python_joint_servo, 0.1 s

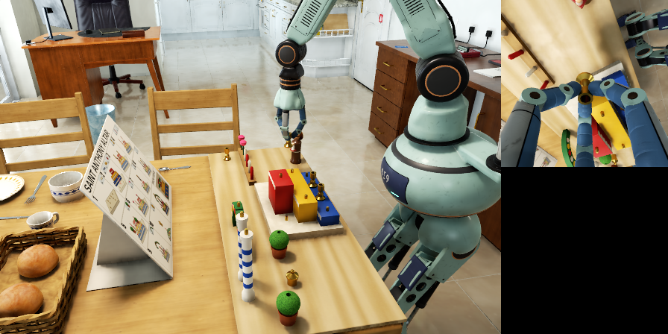R joints 28 19 126 7 29 -154, 327 -184 167, 1 -1 -100, -50 86 -1, 12, tips 0 -13 146, 12 7 146, -13 8 146. Torso joints 284. Base. Camera 636 922 663, -15 -87 -47, -98 18 -2
arm.servo_j([0.492, 0.325, 2.200, 0.121, 0.499, -2.692])
arm.gripper.move(0.012)
arm.move_thumb(0.000, -0.013, 0.146)
arm.move_index(0.012, 0.007, 0.146)
arm.move_middle(-0.013, 0.008, 0.146)
torso.move(0.284)
base.move(0.000, 0.000, 0.000)

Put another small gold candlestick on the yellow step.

arm.servo_j([0.367, 0.278, 2.245, 0.113, 0.492, -2.635])
arm.gripper.move(0.000)
arm.move_thumb(0.000, -0.006, 0.143)
arm.move_index(0.002, 0.002, 0.141)
arm.move_middle(-0.002, 0.002, 0.141)
